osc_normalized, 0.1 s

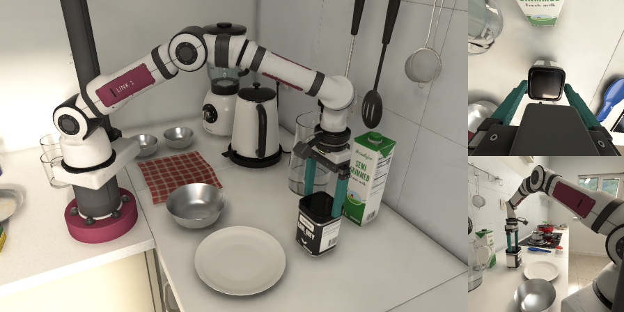R 523 95 130, 0 0 -100, 77 -64 0, 77. Camera 555 -565 618, -29 81 -51, 94 34 0

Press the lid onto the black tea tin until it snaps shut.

[0.000, 0.000, -0.015, 0.000, 0.000, 0.000, -0.69]
